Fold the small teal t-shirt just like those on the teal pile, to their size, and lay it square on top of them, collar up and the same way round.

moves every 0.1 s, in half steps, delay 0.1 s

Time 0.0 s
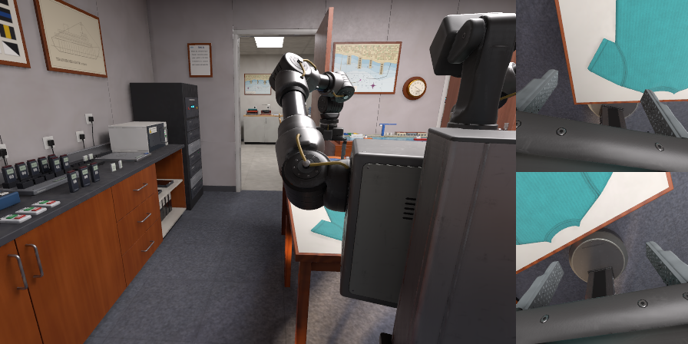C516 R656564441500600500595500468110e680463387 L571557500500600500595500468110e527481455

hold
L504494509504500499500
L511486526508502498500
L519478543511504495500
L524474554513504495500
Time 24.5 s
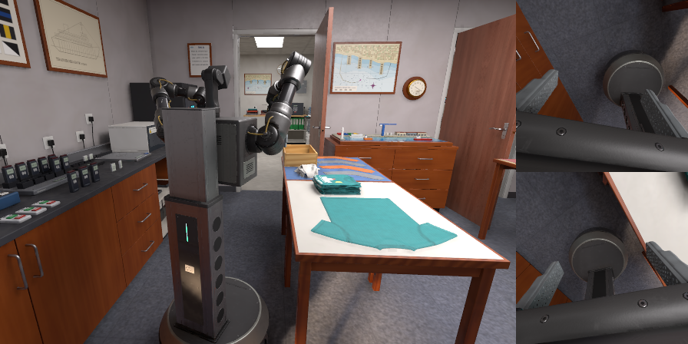C516 R532564618500600500591500458110e548463563 L427565656500600500580500440110e364484640

B517499418
B517499416
B517498413
B518498412
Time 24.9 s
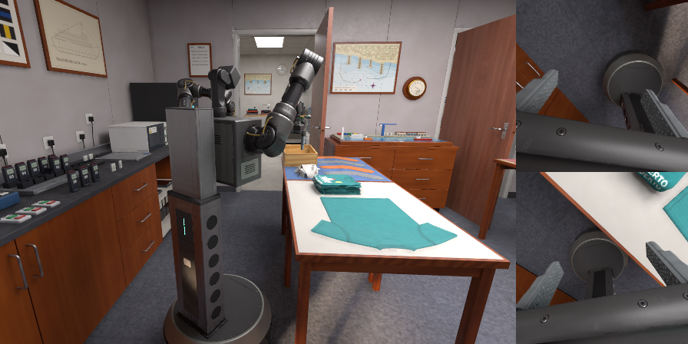C516 R554564602500600500578500437110e557463545 L463565664500600500563500423110e396484662

L501500498 B518498414
B518498413
B517498413
B517498415
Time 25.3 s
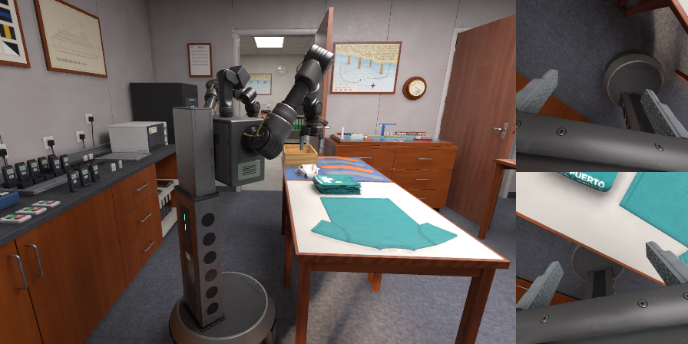C516 R574564579500600500559500419110e562463523 L501565662500600500542500409110e437484678

B517498418
B517498421
B516498424
B515498426
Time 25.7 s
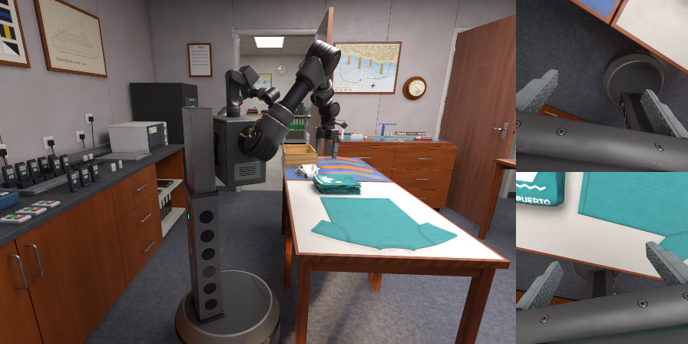C516 R587564553500600500538500407110e561463502 L536565652500600500518500402110e478484683

B514499433
B513499438
B512499442
B511499448
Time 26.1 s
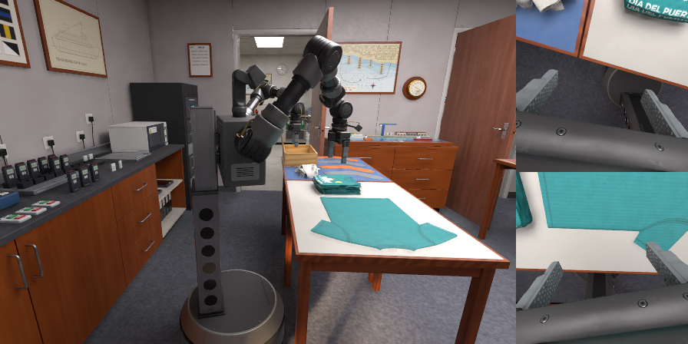C516 R592564530500600500518500402110e557463485 L563565637500600500498500400110e513484679

L498500500 B510499454
R500500502 B509499459
B507499465
L499498502 B506499472
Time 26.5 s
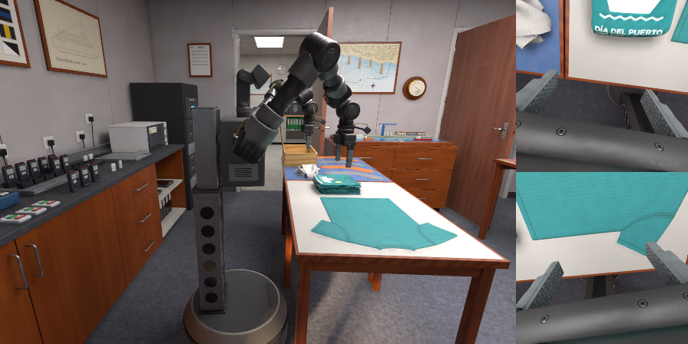C516 R593564514500600500505500400110e552463473 L578565624500600500484500401110e536484672

B504499479
B503499486
R499498502 L497500503 B501499493
B505499498
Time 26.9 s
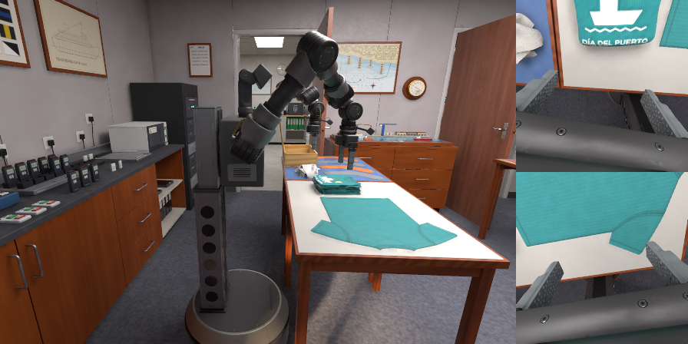C516 R593564508500600500499500400110e549463468 L584565618500600500478500402110e547484667

B516499500
B526499501
B525499504
B515500505
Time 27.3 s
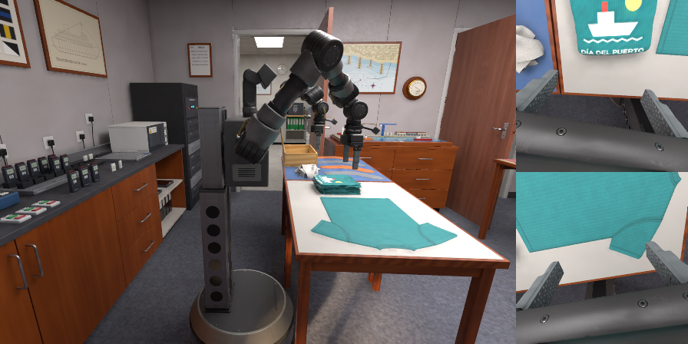C516 R600563506500600500498500400110e554462468 L592565617501600500477500403110e554484667

hold
hold
hold
hold
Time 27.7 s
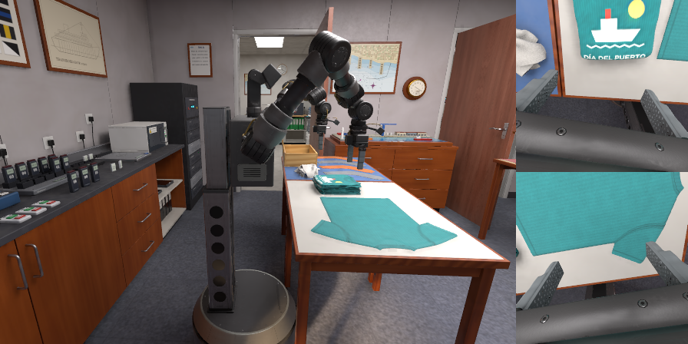C516 R602563508500600500499500400110e559463468 L593565619501600500479500402110e557484668

hold
hold
hold
hold
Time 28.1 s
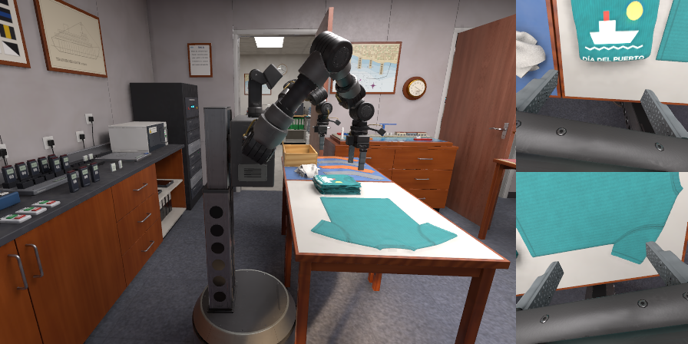C516 R603564507500600500499500400110e558463468 L595565618500600500478500402110e557484667

hold
R502502500
R502498500 L502498500
R500484500e500486500 L500486500e500486500
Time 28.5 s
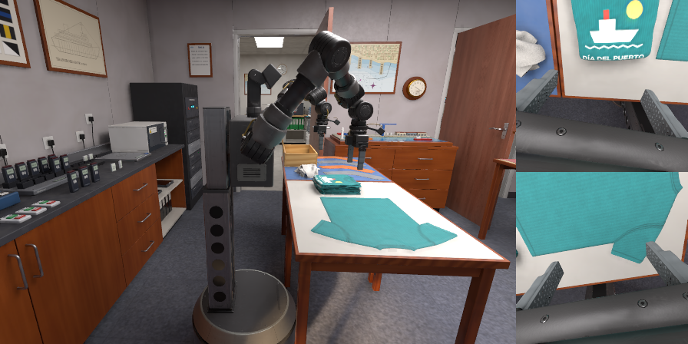C516 R603564507500600500499500400110e558463468 L594565618500600500478500402110e557484667

R498466500e500468500 L498468500e500468500
R498454500e500456500 L498454500e500456500
R500450500e498454500 L500448500e498454499
R502450500e496454499 L500450500e498454499
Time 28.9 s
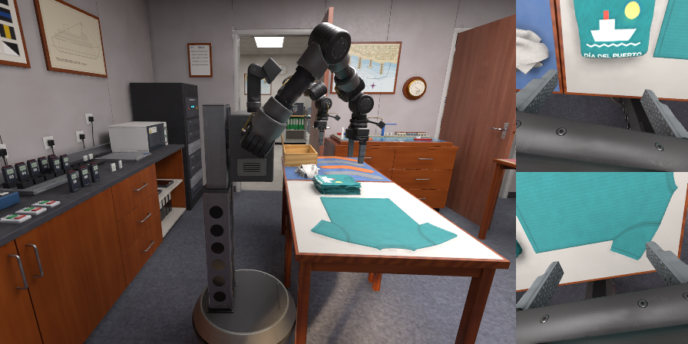C516 R602556507500600500499500400110e558457468 L594557618500600500478500402110e557479667

R500458500e500458500 L500458500e500458500
R498474500e506466500 L500474500e504468501
hold
L500500500
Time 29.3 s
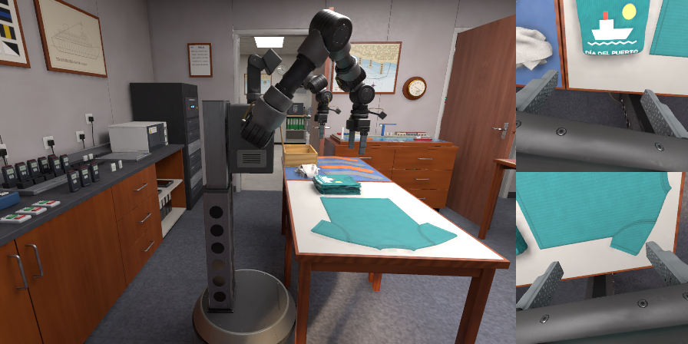C516 R602548508500600500499500400110e558448468 L594550618500600500478500402110e557470667

hold
hold
R500498498
R497502497500504500495 L499500496500504500495
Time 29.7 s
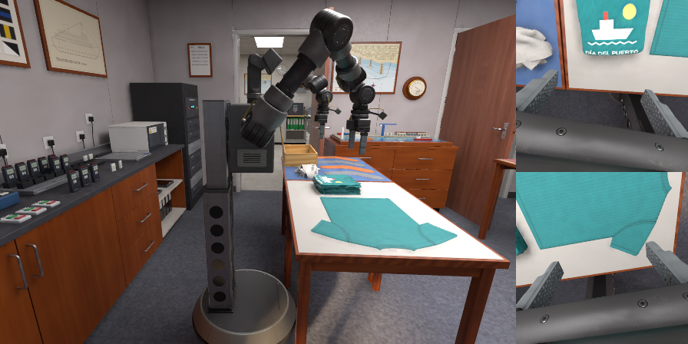C516 R603549508500600500499500400110e558448468 L594550618500600500478500402110e557470667

R495508495500514500500e512510481 L499508490500512500500
R490516492500524500490e521520468 L500514484500520500491
R486522487500528500500e522524464 L500518477500524500500
R482526486500528500495e521526462 L499522473500526500495
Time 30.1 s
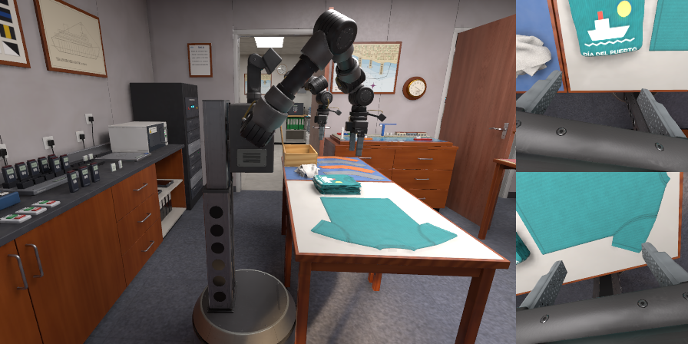C516 R601551506500600500486500401100e560450464 L594552616500600500468500405100e559470666

R478528485500530500500e523530461 L496526470500526500500
R477532483500532500495e525534461 L498528468500526500494
R477536483500532500500e525538461 L497530466500528500500
R475538482500532500494e524538463 L499534463500528500495
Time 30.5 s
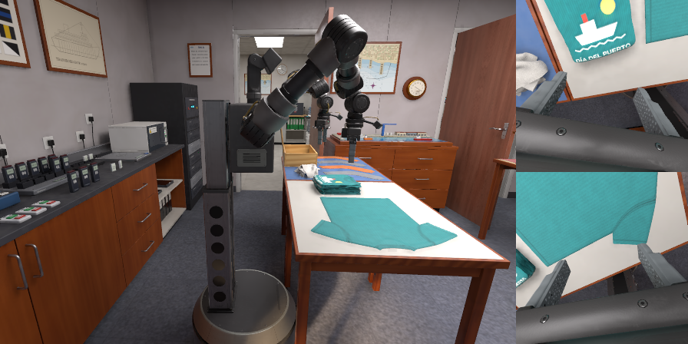C516 R596558503500600500464500407090e565456456 L594558609500600500450500413089e564471662

R472542478500532500500 L498538459500530500500
R470544479500534500494 L497540457500530500494
R468548479500534500500 L497544457500530500500
R468550479500534500494 L499546457498530500494
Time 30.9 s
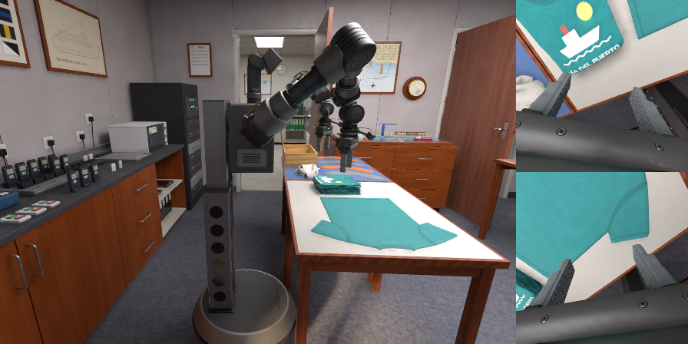C516 R590567499500600500442500418078e570463449 L593566601500600501432500426078e571474655

R467552477500534500500e521538478 L499548455498530500500
R467554477500536500494e523540478 L499550455500530498494
R467554477500536500500e525548477 L497552455500530498500
R465556478500534500494e527556475 L497554457500530500494
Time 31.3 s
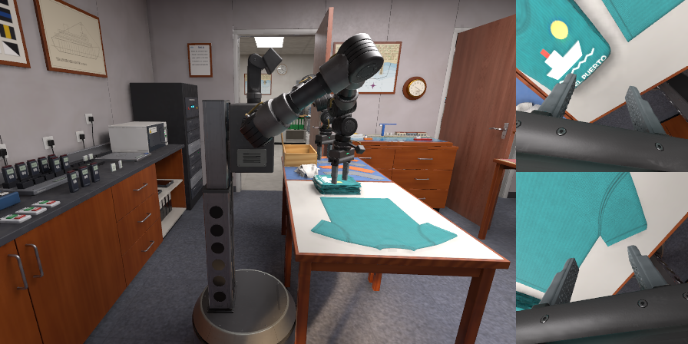C516 R584578494500600500423500436066e574471445 L593577591500600500418500443066e580479646

R466558480500534500500 L497556457500530500500
R468558479500534500494 L498558461500530500494
R470556481500534500500 L499558463498530500500e531538453
R469556483500532500495 L497558466498530500494
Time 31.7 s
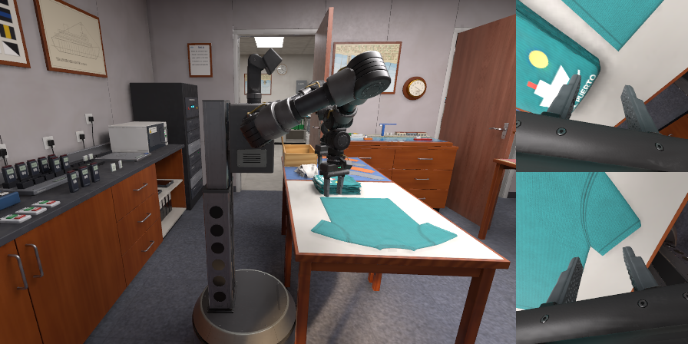C516 R577591489500600500409500458054e579482441 L593589582500600500407500463054e588487636

R471556485500532500500 L498556469500528498500
R474554486500532500494e522546505 L499556473500528498495
R476554488500530500500e520524524 L498556478500526500500
R479550491500528500496e519522526 L499554480500526500495
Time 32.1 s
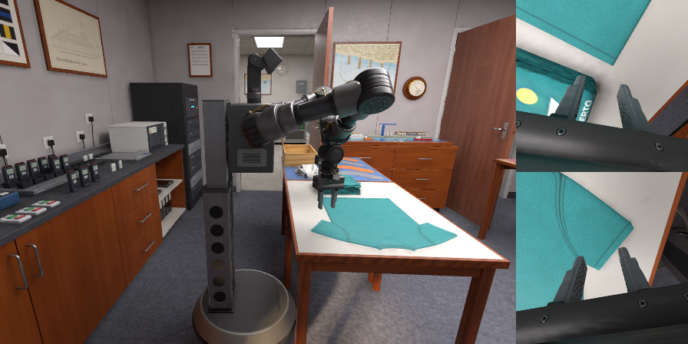C516 R571603486500600500402500481043e584493441 L592602576500600500401500484043e594496627

R480546493500528500500e518544506 L498550484500526500500
R482544492500526500497e514564484 L499546488500522500500
R483544492500522500500e510574483 L499544488500518500500
R486540495500516500500e506572484 L500542492500512498500
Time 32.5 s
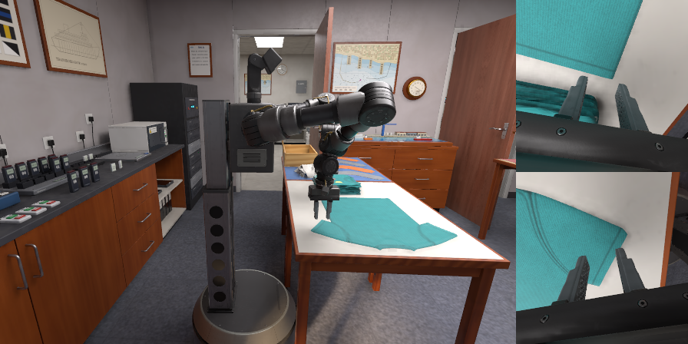C516 R567613485500600500400500501036e588502443 L592613572499600500400499502038e598505621

R489534499e503562479 L501536496500506498500
R492530500e499558480 L500532498500502500497
R492526500e498550486 L498528499
R494520500 L500520500
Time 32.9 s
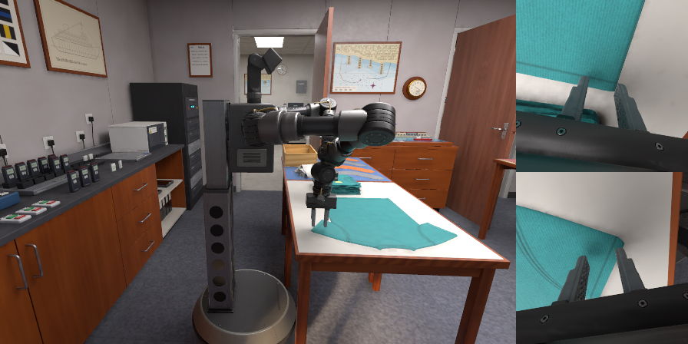C516 R564621484500600500400500506036e589516439 L592621571500600500400500506035e599512618

L500508500
hold
hold
hold
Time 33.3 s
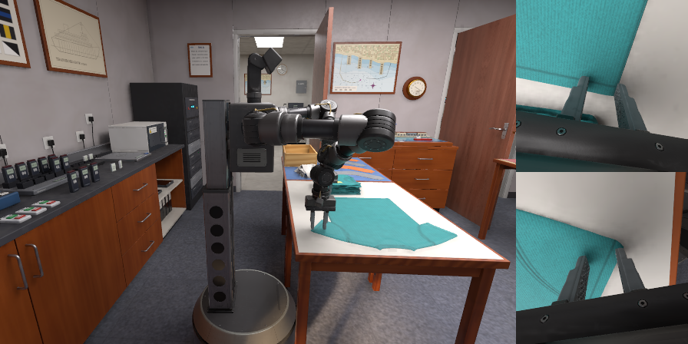C516 R564622484500600500400500506036e589520439 L592622571500600500400500506035e599514618

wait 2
R500502500 L500502500
R500504500 L502504500
R502506500 L504508499
R502508500 L504508501
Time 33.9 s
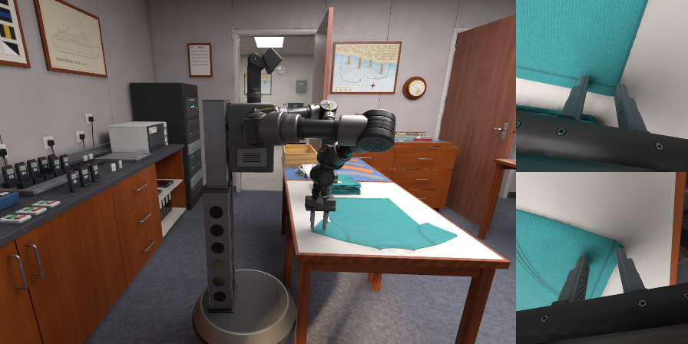C516 R564623484500600500400500506036e589520439 L592623571500600500400500506035e599514618

R502508500 L502508501
R500506500 L500506500
R500504500 L500506500
R500504500 L500506500
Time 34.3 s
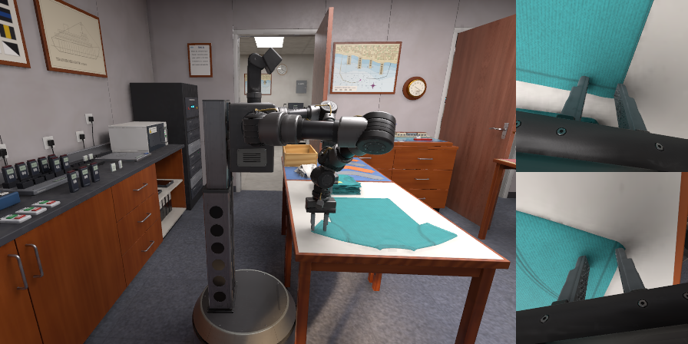C516 R564624484500600500400500506036e589522438 L593624571500600500400500506035e599516618

hold
R500504500
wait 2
R502504500500500500495 L500504500498500500496
L502506500
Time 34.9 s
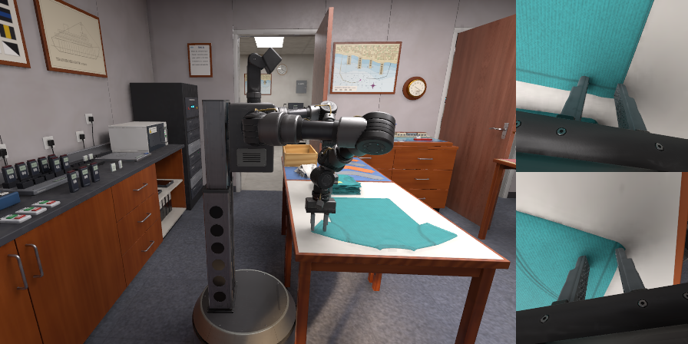C516 R564624484500600500400500506036e589522438 L593624571500600500400500506035e600516618

R504504501500500500491 L504506499500500500492
R506504500 L504504499
R508504500500500500497 L504504501500500502496
R508504500 L506506500
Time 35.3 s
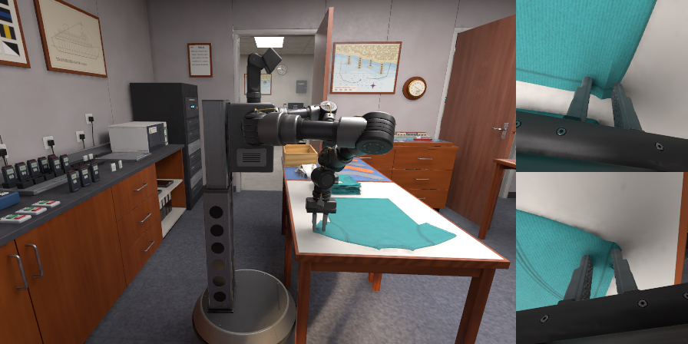C516 R565624484500600500400500506024e589522438 L594624571501600500400501506024e599516618

R506504500500500500496 L506506500500500500496
R506504500 L506504500
R508504500500500500496 L506506499500500500496
R508504500 L506506500
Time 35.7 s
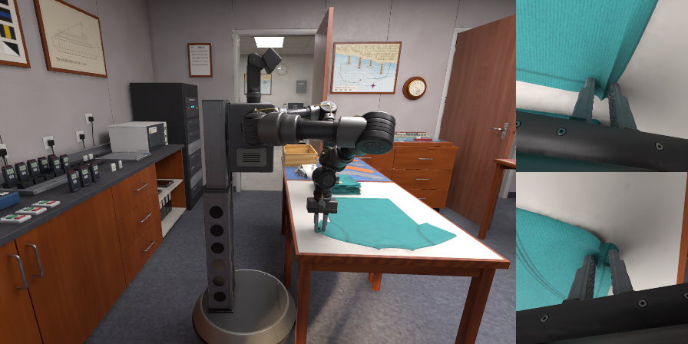C516 R566624484500600500400500506016e588522437 L595624571501600500400501506016e599516618

R508504498500502498495 L506504500500500502496
R508504498 L506506500
R508504498500500500497 L506506499500500500497
R508504500 L506506500
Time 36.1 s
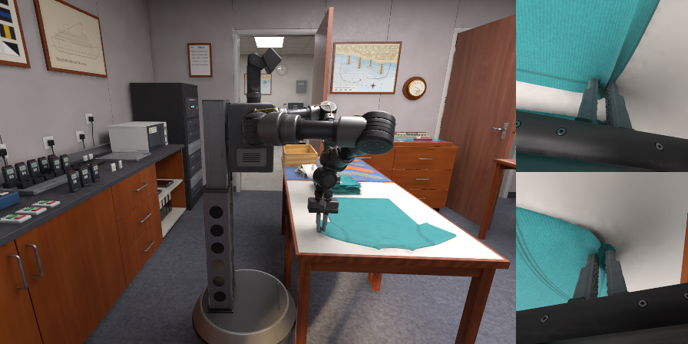C516 R567624484500600500400500506007e588522437 L596624571500600500400500506008e599516618

R508504500500500500497 L506506500500500500497
L506506500
R506504500
L504504501
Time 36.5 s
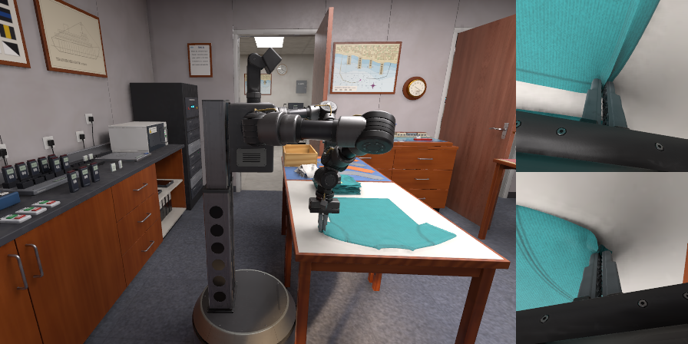C516 R568624484500600500400500506004e588521436 L596624571500600500400500506005e599516618

hold
R502504500500500500490 L504506499500500500490
L502506500
hold
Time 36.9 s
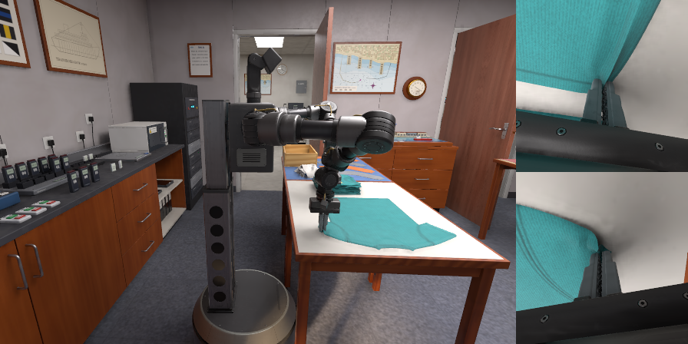C516 R568624484500600500400500506003e588521436 L597624571500600500400500506004e599516618

hold
hold
R502506500
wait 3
R504484499e496494493 L502498500499500502500
R508464498e492486485 L502492500
R512452499500500502500 L504486501499500504500
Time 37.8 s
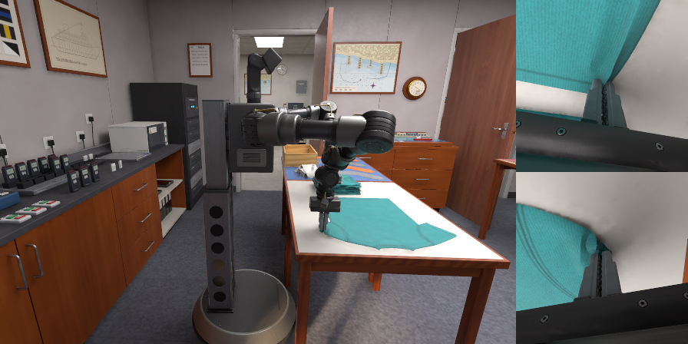C516 R569622484500600500400500506003e587521436 L597624571500600500400500506004e599516618

R515452500499500504500 L504482501500500506500
R520454499500500506500 L504484501500500506500
R529456499500500508500 L508486500500500508500
R534460497501500510500 L510488499501500510500
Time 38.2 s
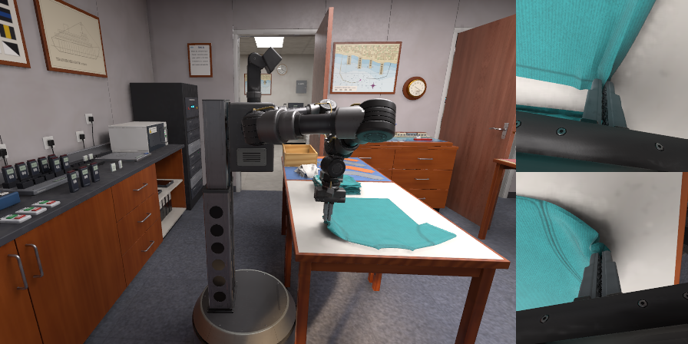C516 R572612484497600500400497506003e585513433 L598621571495600499400495506004e599513620

R536462497501500510500 L512488497501500512500
R541464498501500510500 L512488499501500512500
R545468499501500510500 L512490499502500514500
R549472498501500512500 L515492500502500514500
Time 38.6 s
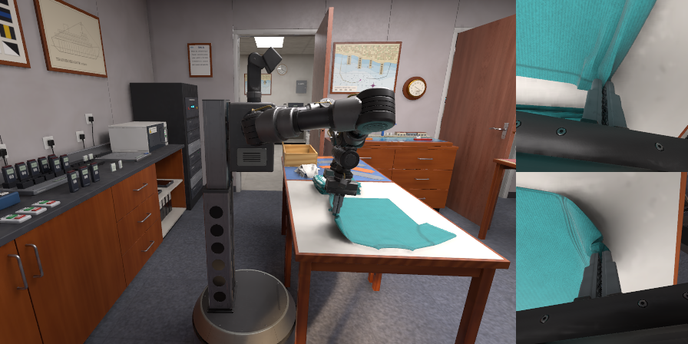C516 R581604483489599501401489506003e582505430 L601618571487599500401487506004e599512619

R553476497502500514500 L516492500502500516500
R555482496500500515500 L516494500502500516500
R557484498500500515500 L516494498501500518500
R559488497500500515500e515490533 L516496500501500518500
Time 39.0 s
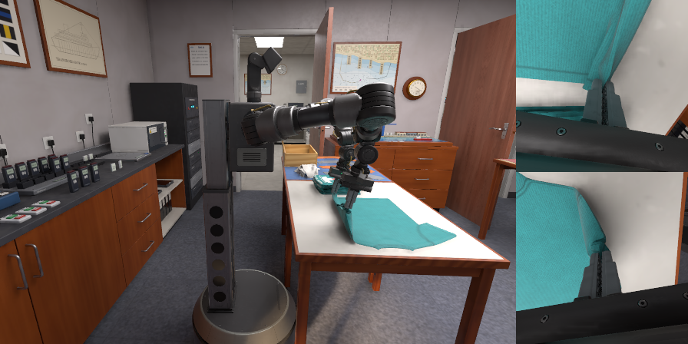C516 R592599482479598501403479506003e583502432 L604616571475597501403475506004e599512616

R555494496502500514500e516492539 L516498500500500516500
R535496499e513502528 L510498499501500510500
Re504500509
hold
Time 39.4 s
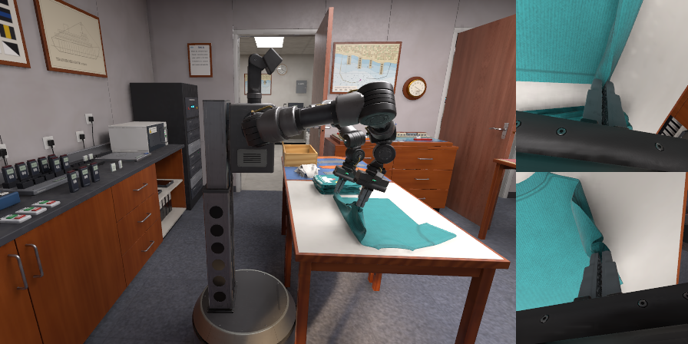C516 R602597482471596502405471506003e586501439 L607616570465594502406465506004e600514612

R498500499500500500500
hold
hold
hold
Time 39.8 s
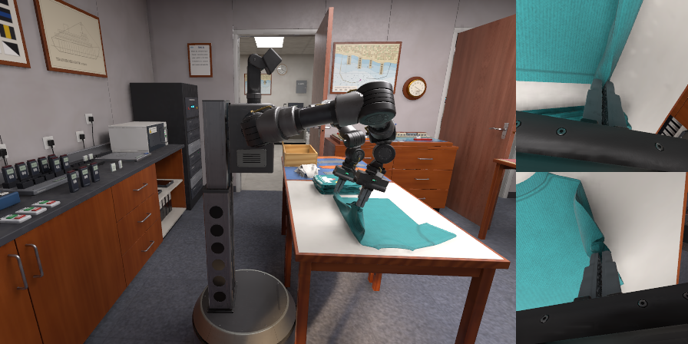C516 R602597482471596502404471506003e586501439 L607616570466594502406466505004e600514612

hold
hold
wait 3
R498500500 L498500500
R494500500 L496500501 B502500500
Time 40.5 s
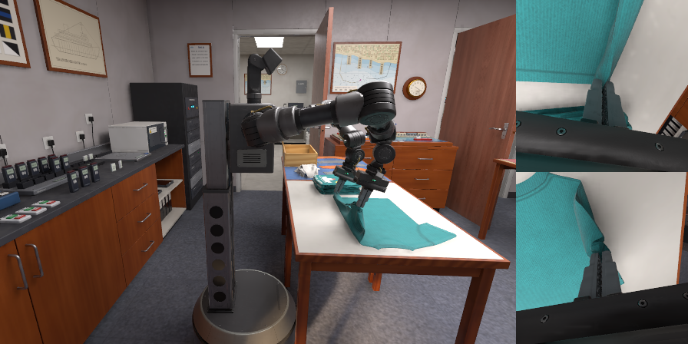C516 R602598482471596502404471506003e586501439 L607616570466594502406466505004e600514612

R492500500 L492500500 B504500500
R490500501 L490500501 B506500500
R486500502 L485500500 B507500500
R482500501 L482500501 B509500500
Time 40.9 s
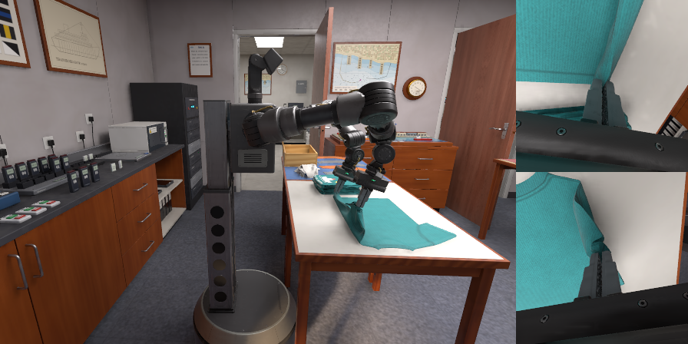C516 R601598482471596502404471506003e587501438 L607616570466594502406466506004e601514613

R477500500 L478500502 B510500500
R477500500 L477500500 B511500500
R475500500 L473500501 B513500500
R471500501 L471500501e499494511 B514500500
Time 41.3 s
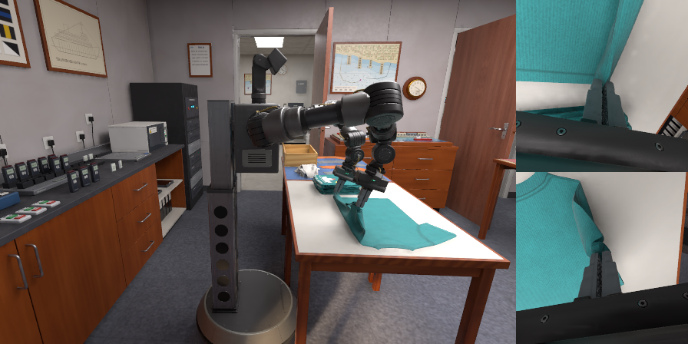C516 R601598482471596502404471506003e590501435 L606616570466594502406466505004e605514615

R471500501 L471500501 B515500500
R469500500500500502500 L469500500 B515500500
R467498500 L467500500 B516500500
R468500502 L465500501500500502500 B516500500
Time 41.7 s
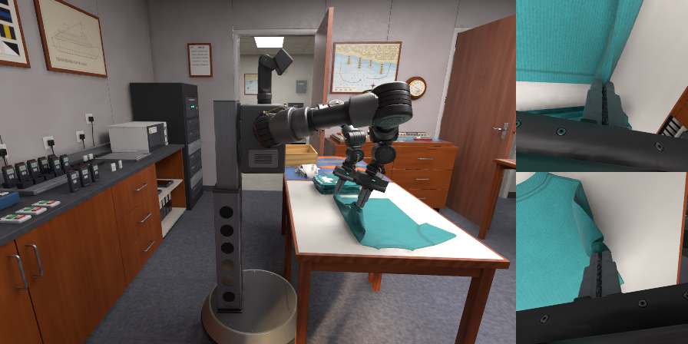C516 R601598482471596502405471506003e595502432 L607616570466594502406466506004e611514617

R468500502 L467500500 B516500500
R467500500 L467500500 B516500500
R467500500 L468500502 B516500500
R469500500 L469498502 B515500500
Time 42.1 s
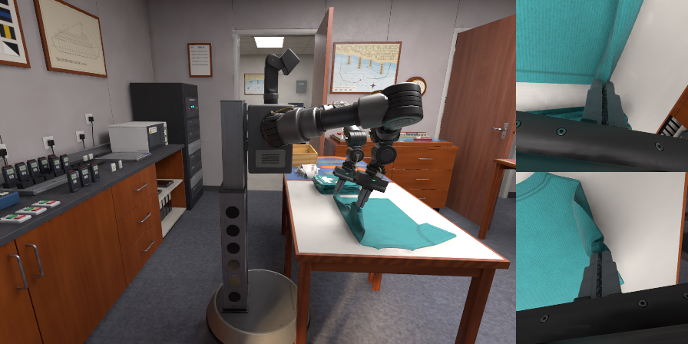C516 R601598482471596502405471506003e600502430 L606616570466594502406466505004e618514619

R469500502 L471498501 B515500500
R471498501 L471500501 B514500500
R475498500 L473500501 B512500500
R477500500 L477500500 B511500500
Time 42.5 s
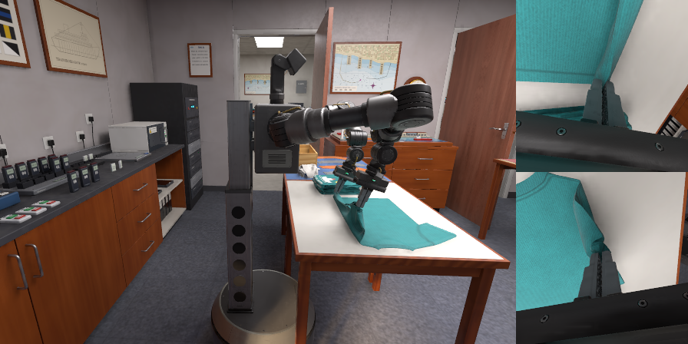C516 R601598482471596502405471506003e606503428 L607616570466594502406465506004e625515620

R480500501 L479498499 B510500500
R484500500 L484500500e501494498 B508500500
R487500499 L488500501e500498498 B506500500
R490500501 L490500501 B504500500
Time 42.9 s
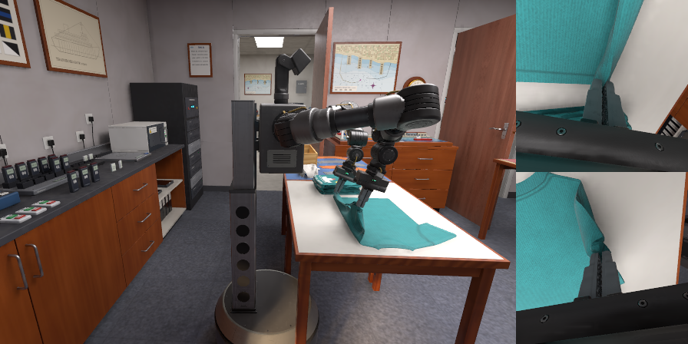C516 R602598482471596502405470506003e610503427 L607616570465594502406465505004e629515620

R492500500 B503500499
hold
L498500500
hold
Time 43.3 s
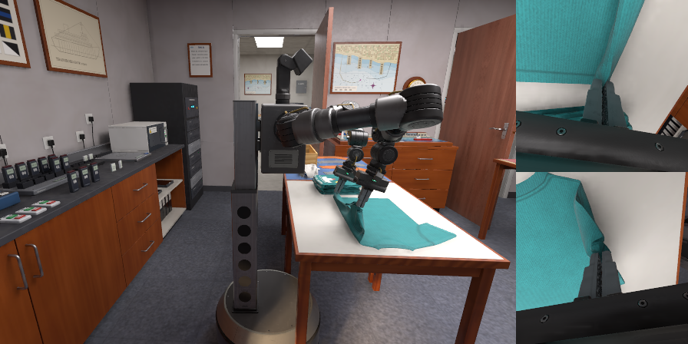C516 R601598482471596502405471506003e611503426 L607616570465594502406465506004e630515620

hold
hold
hold
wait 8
R518500499501500510500 L502500500501500510500
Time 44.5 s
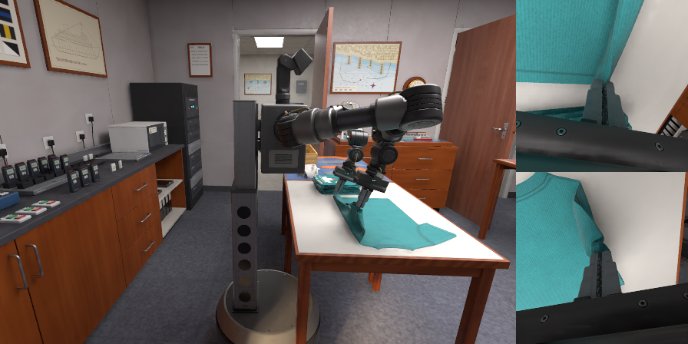C516 R601598482471596502405470506003e610503426 L607616570465594502406465506004e630515620

R539502498501500520500 L506500500501500518500
R547506498502500522500 L510502499502500522500
R547510498502500522500 L510502499502500522500
R543512497502500522500 L506502500502502522500
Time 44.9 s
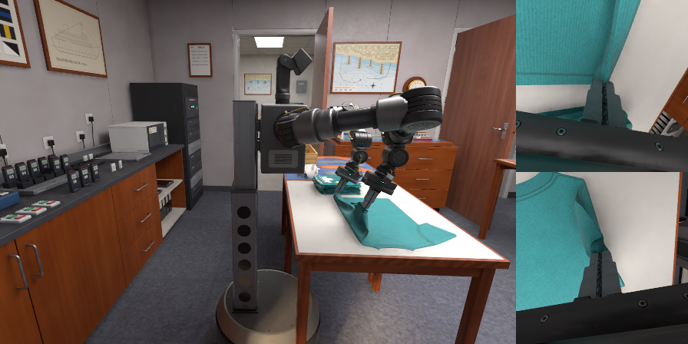C516 R608598481460592503409460506003e613505429 L608616570456590502411455505004e631517619

R539514498501500520500 L506502500501502520500
R539516500501498518500 L506504500501500520500
R539520500501498518500 L506504500501500520500
R537522499501500518500 L506506500503500518500
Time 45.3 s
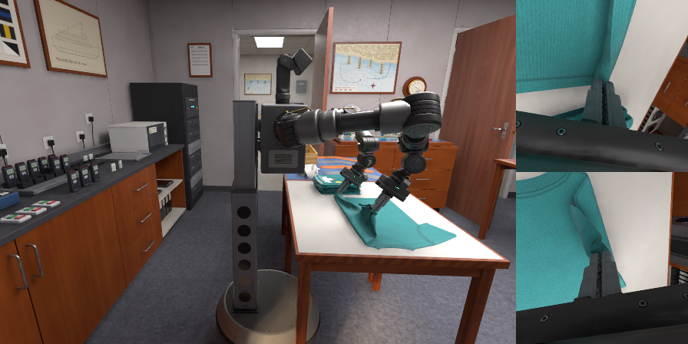C516 R617601481446584504416446505003e619509439 L609616570442581503419442505004e631521615

R532524498500500516500 L506506500502500516500
R530526496500500515500 L504504499502500514500
R527528499499500513500 L504504501502500514500
R523530500499500511500 L504506501501500512500
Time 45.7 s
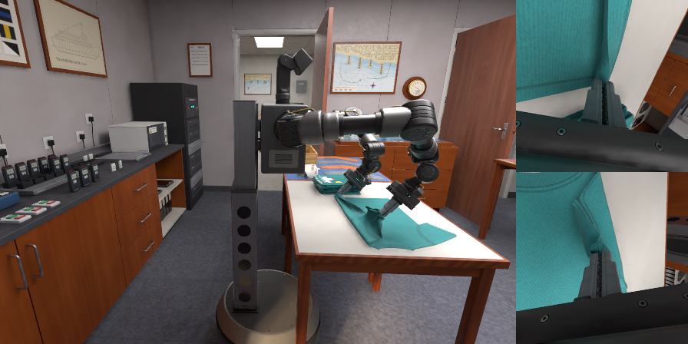C516 R624606480435576504424435505003e625515452 L611618570432574504427432504004e632524610

R518532499501500510500 L504506499501500510500
R516534500500500508500 L502506500500500508500
R512534499500498506500 L500506500500500506500
R508534500 L500506500501500504500
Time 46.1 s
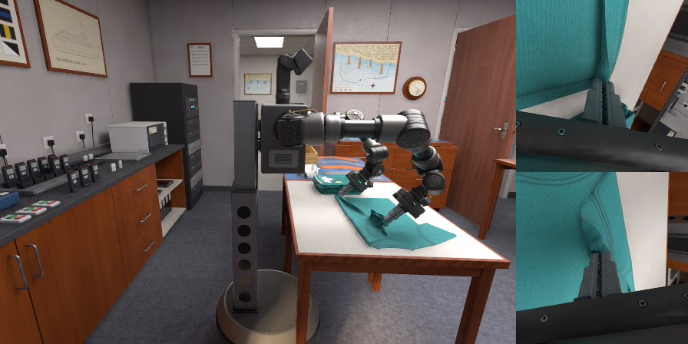C516 R629613480430571505429430505003e628522465 L612619570427568505432427504004e631527605

R504532501500500502500 L500506502500500502500
R502520500 L500504502500500502500
hold
R500500500
